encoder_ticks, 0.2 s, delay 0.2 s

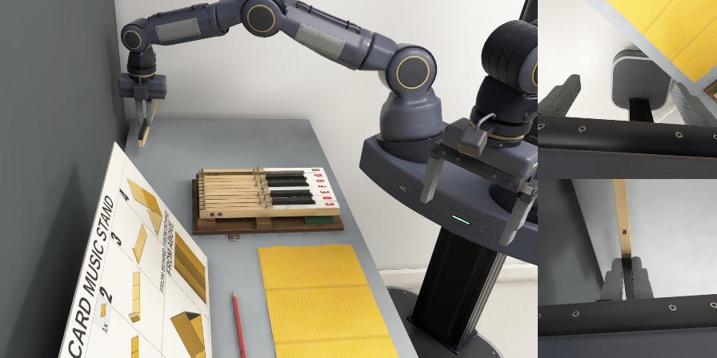R joints 44 59 -24 35 10 72 74, 439 -696 859, 0 0 -100, -77 64 0, 10. L joints -26 19 -9 100 -17 68 24, 428 144 1057, 0 0 -100, 0 -100 0, 110. Torso joints 531. Base. Camera 1021 337 1444, -60 -59 -54, -73 68 7
2547,2715,1771,2444,2157,2868,2894,10,1757,2269,1943,3181,1851,2821,2322,110,531,0,0,2048

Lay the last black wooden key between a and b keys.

2479,2575,1779,2654,2107,2806,2741,0,1757,2270,1943,3181,1851,2821,2322,110,531,0,0,2048
